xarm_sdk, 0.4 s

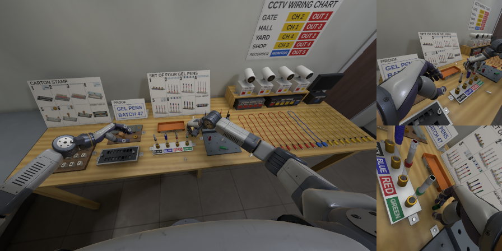R 605 -97 28, 2 0 -100, 79 61 1, 25, tips 15 27 125, 24 66 126, 6 67 126, -10 40 66, -22 39 60. L 532 241 154, 3 -73 -68, -92 25 -30, 24, tips 15 -27 124, 21 -66 126, 4 -66 126, -12 -67 122, -27 -69 109. Base. Head -7 49. Camera 128 -9 655, 66 -8 -75, -12 -99 0
right.set_servo_cartesian([604.6, -96.7, 28.3, 179.1, 0.5, 127.8])
right.set_gripper_position(217)
right.move_thumb(14.9, 26.9, 124.6)
right.move_index(24.0, 66.0, 125.7)
right.move_middle(6.2, 66.7, 125.6)
right.move_ring(-9.6, 40.5, 65.8)
right.move_little(-21.5, 38.9, 59.7)
left.set_servo_cartesian([531.9, 240.9, 154.3, -155.9, -41.8, -121.6])
left.set_gripper_position(211)
left.move_thumb(15.1, -27.5, 124.3)
left.move_index(20.9, -66.1, 125.6)
left.move_middle(4.1, -66.5, 125.6)
left.move_ring(-12.4, -66.9, 121.7)
left.move_little(-27.5, -69.0, 109.2)
base.move(0.0, 0.0, 0.0)
head.move(-6.9, 48.7)

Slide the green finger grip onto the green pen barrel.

right.set_servo_cartesian([604.6, -96.7, 28.4, 179.1, 0.5, 127.8])
right.set_gripper_position(73)
right.move_thumb(15.0, 35.1, 124.6)
right.move_index(24.1, 56.1, 125.9)
right.move_middle(6.2, 57.7, 125.7)
right.move_ring(-9.6, 40.5, 65.9)
right.move_little(-21.3, 38.7, 59.5)
left.set_gripper_position(214)
left.move_thumb(15.2, -27.1, 124.3)
left.move_index(21.4, -66.2, 125.6)
left.move_middle(4.1, -66.1, 125.4)
left.move_ring(-12.4, -67.2, 121.7)
left.move_little(-27.4, -68.7, 109.2)
base.move(0.0, -0.2, 0.0)
